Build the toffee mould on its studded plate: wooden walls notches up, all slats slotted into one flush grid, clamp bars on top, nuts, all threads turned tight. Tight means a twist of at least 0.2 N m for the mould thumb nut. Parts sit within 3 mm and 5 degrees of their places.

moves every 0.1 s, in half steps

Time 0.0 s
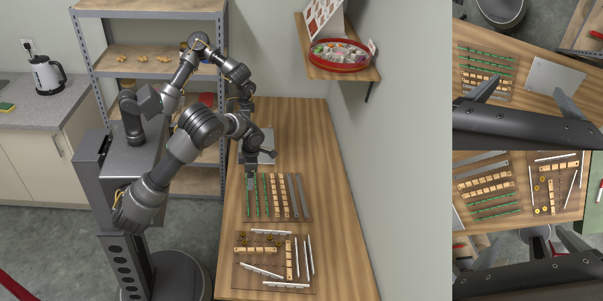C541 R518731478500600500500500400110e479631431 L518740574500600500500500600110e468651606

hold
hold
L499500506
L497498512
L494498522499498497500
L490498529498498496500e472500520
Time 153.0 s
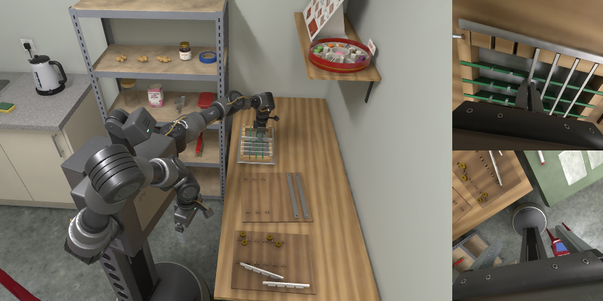C541 R465732419500600500462500407110e436621376 L545802624497600500492500400004e502712583

L502502501
L502502501
L500504500
L498506499499500497500
L498510499
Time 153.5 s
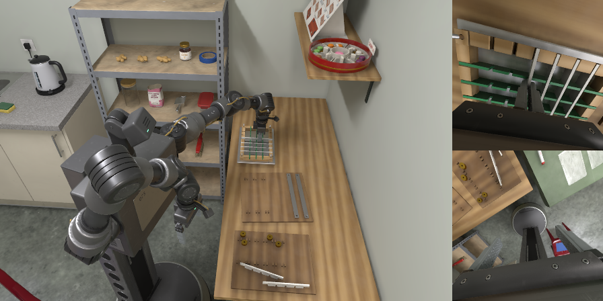C541 R465732419500600500462500407110e436621376 L545803624498600500492500400004e502713583

L500510500499500495500
L500512500
L498508499
hold
hold
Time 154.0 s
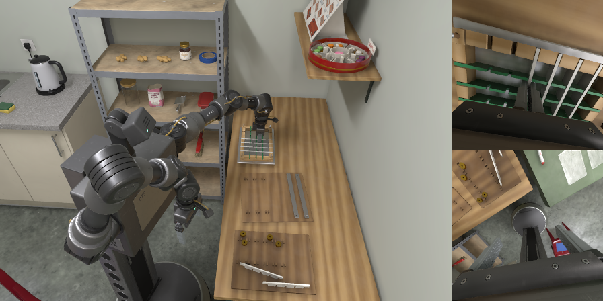C541 R465732419500600500462500407110e436621376 L545805624500600500492500400004e500713585

hold
L500502500500500500511
hold
hold
L500498500
L500492500
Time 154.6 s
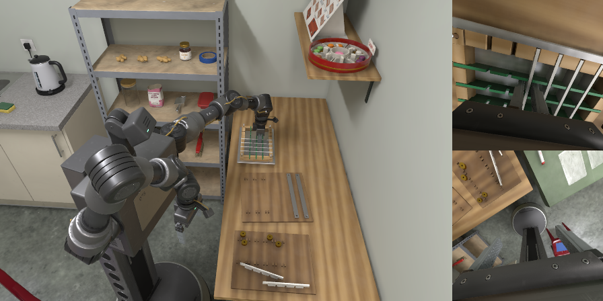C541 R465732419500600500462500407110e436621376 L545805624500600500492500400015e500713585

L500466500
L500438500
L498424499
L498426499
L498444499
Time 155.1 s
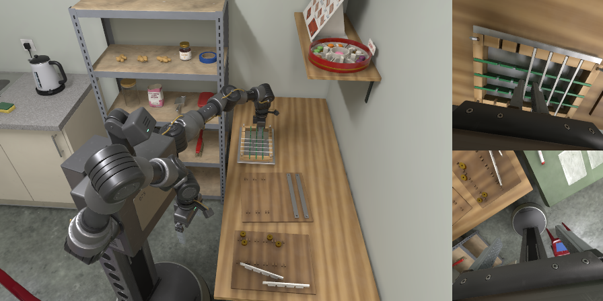C541 R465732419500600500462500407110e436621376 L545793624501600500492500400015e498707587

L498464499
hold
L500496500
hold
hold
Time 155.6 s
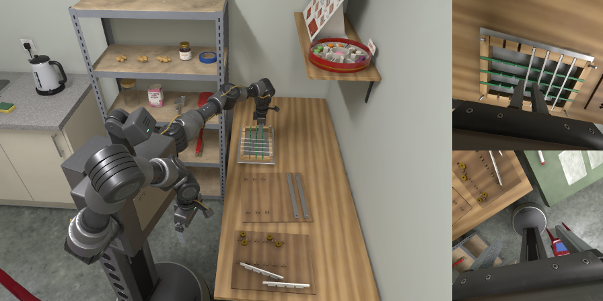C541 R465732419500600500462500407110e436621376 L545787624500600500492500400015e498705586

B500500501
B500500511
B500500528
L495500504 B500500543
B500500546
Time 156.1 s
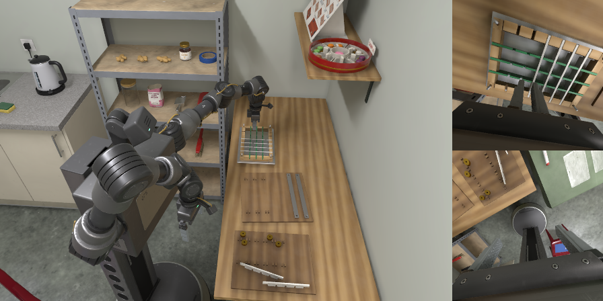C541 R467732423500600500468500405110e441621378 L533787633500600500498500400015e489705593

B500500534
R500500500
R501500494 L507496492
hold
hold
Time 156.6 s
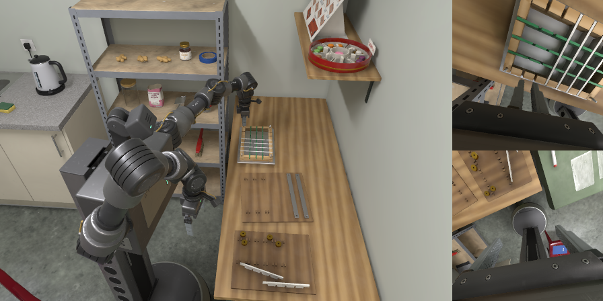C541 R469732427500600500474500403110e445621381 L523787640500600500504500400015e481705597

L496500502
hold
hold
hold
L507498472
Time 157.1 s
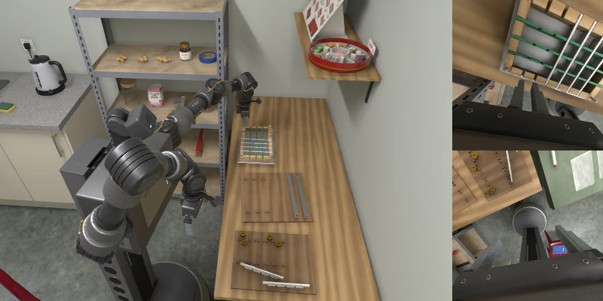C541 R469731427500600500474500403110e445621381 L522787641500600500504500400015e481705598

L514500445500502500500
L521500417499504497500
L525500399499504497500
L528500382499506497500
L530500371499506497500
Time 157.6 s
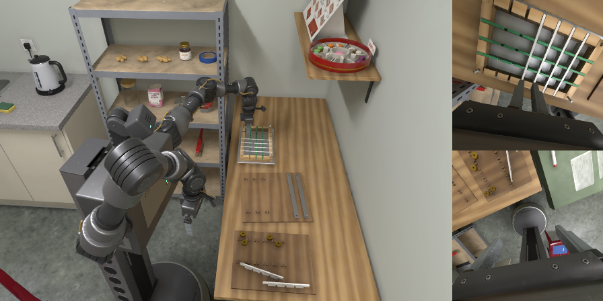C541 R469731428500600500474500403110e445621381 L528787620502600500501500400015e471705602

L529500366499506497500
L526500366499508495500
L524502365499508495500
L522502366498508496500
L523502364498508496500e546486478
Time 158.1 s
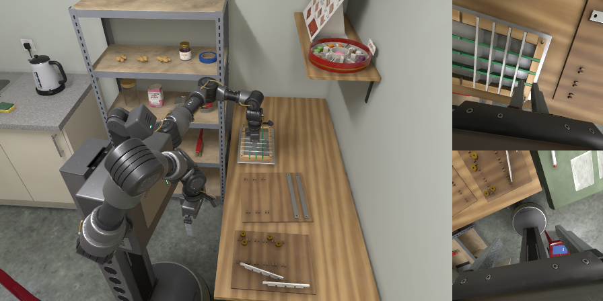C541 R469731427500600500474500403110e445621381 L535787586506600501495501400015e475705601

L521502363498510496500e552482471
L516502363498510496500
L513502366498510496500
L513502366498510496500
L512502367498510496500
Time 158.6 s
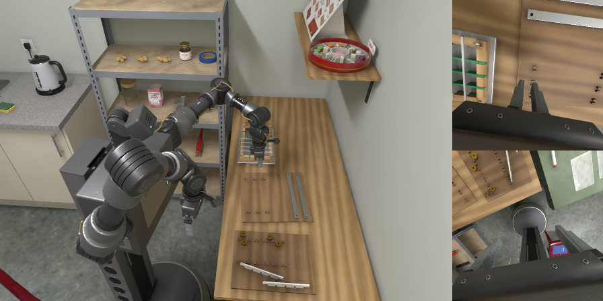C541 R469731427500600500474500403110e445621381 L540788552510600499486501401015e491701591

L511502364499510495500
L506500364499510495500e578486423
Re500500500 L505500363498510496500
L503500367498510496500
L502500364498510496500
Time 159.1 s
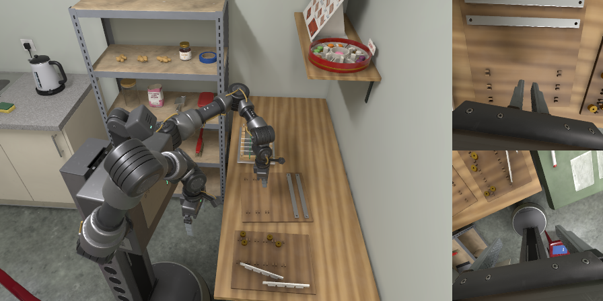C541 R469731427500600500474500403110e445621381 L542788517514599497478500403015e511698571

L499502365499510495500
L498500363499510495500
L495500367498510496500
L492500365498508496500
L491502367498508496500
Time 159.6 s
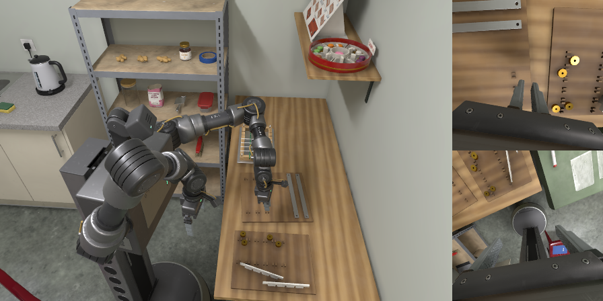C541 R469731427500600500474500403110e445621381 L541788483517598495470500405015e526699542

L489502366498508496500e527498369
L488500367498506496500
L487500366498506496500
L484502367499506497500
L482500366499504497500
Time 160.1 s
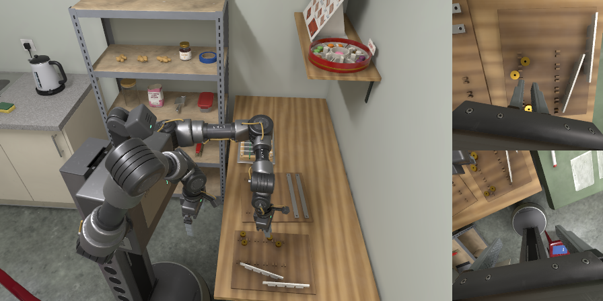C541 R469731427500600500474500403110e446621381 L539789449519598493464500407015e530699510

L481500368
L481506384
L483512404
L488516430
L493518454
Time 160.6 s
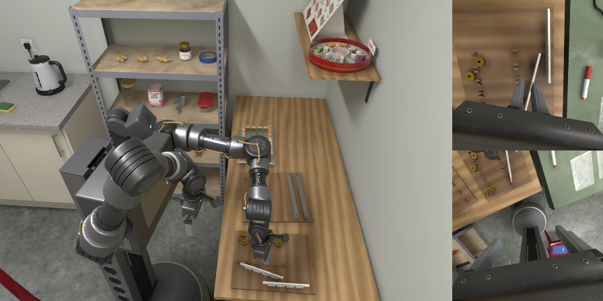C541 R469731427500600500474500403110e446621381 L535791422520598493464500407015e525703482

L495520476
L499516490
L499508497
L500502500
hold
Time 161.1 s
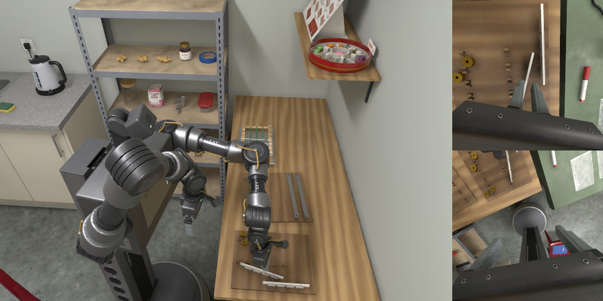C541 R469731427500600500474500403110e446621381 L534794418520598492464500407015e524705479

hold
L499520502500502500500
L497538501
L497548501e496526491
L500544500
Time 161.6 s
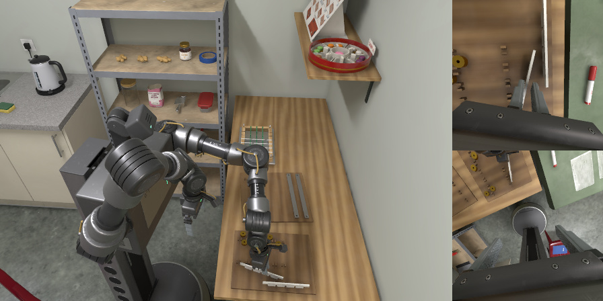C541 R469732427500600500474500403110e445621381 L534802418520598492463500407015e523709478

L500534500
L500522500
hold
hold
hold
L500500500500500500485
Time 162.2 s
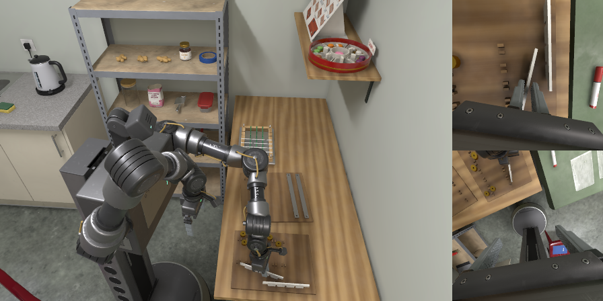C541 R469731427500600500474500403110e445621381 L534806418520598492463500407015e523712478

hold
hold
hold
hold
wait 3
L500486500
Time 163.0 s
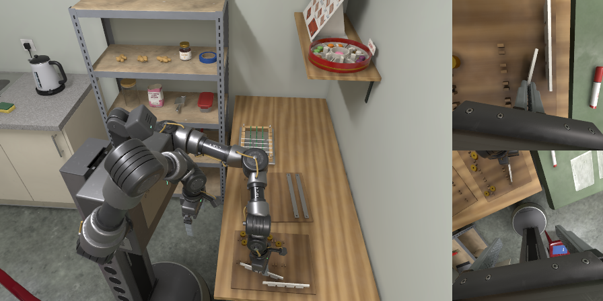C541 R469731427500600500474500403110e445621381 L534806418520598492463500407004e523712478

L500460500
L500436512
L500422531
L504430563500498500500e521442562
L507454597500496500500e523438586
